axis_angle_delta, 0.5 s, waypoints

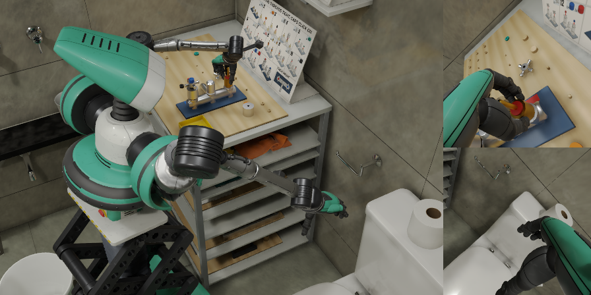R 362 -468 933, 0 0 -100, 100 0 0, 96, tips 15 -12 123, 21 106 124, 4 106 125, -13 107 122, -28 104 102. L 619 238 934, 0 0 -100, -24 -97 0, 26, tips 16 -25 124, 24 -65 125, 6 -66 125, -10 -43 56, -22 -42 51. Base. Camera -407 -1041 2045, 45 59 -67, 77 -63 -4

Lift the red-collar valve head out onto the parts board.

right position: 0.0 0.0 0.0
left position: 0.0 0.1 -0.1; rotation: 0.00 0.01 -1.00 20.1; gripper: 3.0; thumb: 0.0 0.2 0.0; index: 0.0 -0.1 0.0; middle: 0.0 -0.1 0.0; ring: 0.0 0.0 0.0; little: 0.1 0.0 0.0
base: 0.0 0.0 0.0
